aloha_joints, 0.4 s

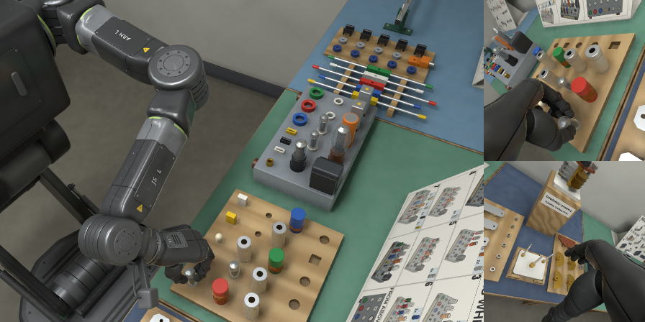R joints 115 75 -91 117 -104 84 -127, 444 -353 247, 0 0 -100, 98 -19 0, 96, tips 15 -12 123, 21 106 124, 4 106 125, -13 107 122, -28 104 102. L joints 90 -1 -102 76 67 -105 137, 495 -8 40, 0 0 -100, -50 -87 0, 12, tips 15 -30 124, 23 -54 125, 6 -60 125, -10 -40 64, -21 -39 58. Torso joints 307. Base. Camera 773 -259 807, -35 54 -77, 84 54 -1
[1.579, -0.025, -1.786, 1.332, 1.165, -1.840, 2.391, 0.13, 0.015, -0.030, 0.124, 0.023, -0.054, 0.125, 0.006, -0.060, 0.125, -0.010, -0.040, 0.064, -0.021, -0.039, 0.058, 2.006, 1.302, -1.582, 2.036, -1.820, 1.468, -2.221, 1.00, 0.015, -0.012, 0.123, 0.021, 0.106, 0.124, 0.004, 0.106, 0.125, -0.013, 0.107, 0.122, -0.028, 0.104, 0.102, 0.307, 0.000, 0.000, 0.000]

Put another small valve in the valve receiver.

[1.599, -0.019, -1.768, 1.345, 1.177, -1.862, 2.385, 0.00, 0.016, -0.044, 0.120, 0.022, -0.046, 0.122, 0.005, -0.051, 0.121, -0.010, -0.040, 0.061, -0.020, -0.039, 0.055, 2.006, 1.302, -1.582, 2.036, -1.820, 1.468, -2.221, 1.00, 0.015, -0.012, 0.123, 0.021, 0.106, 0.124, 0.004, 0.106, 0.125, -0.013, 0.107, 0.122, -0.028, 0.104, 0.102, 0.307, 0.000, 0.000, 0.000]
